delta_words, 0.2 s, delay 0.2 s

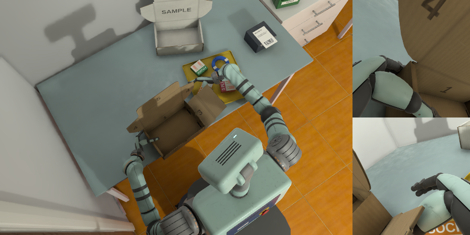R 56 1417 642, -50 38 -78, -81 12 58, 81, tips 13 -11 103, 18 89 104, 3 89 105. L -152 1423 437, 76 22 61, 64 -35 -68, 81, tips 23 12 101, 18 -89 104, 3 -89 105. Base. Camera 2256, -2 94 34, 100 2 0

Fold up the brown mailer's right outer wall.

R left 27 down 15 near 21 tipnear 6 ccw 4 tipright 1t500500500i500500500m500500500 L right 4 down 6 away 4 tipaway 1 close 7t490494501i500500500m500500500 B500500500
